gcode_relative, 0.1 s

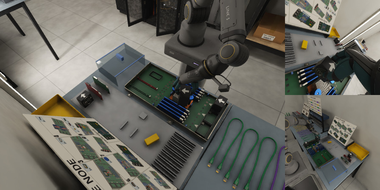R 450 180 174, 0 -1 -100, 48 -88 1, 32, tips 16 16 105, 19 60 105, 4 60 105. Base. Camera 822 309 684, -42 -40 -81, -63 77 -5

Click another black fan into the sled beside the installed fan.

G91 G1 X-10.9 Y22.2 Z-6.0 A0.1 B0.1 C-5.2 S17.1
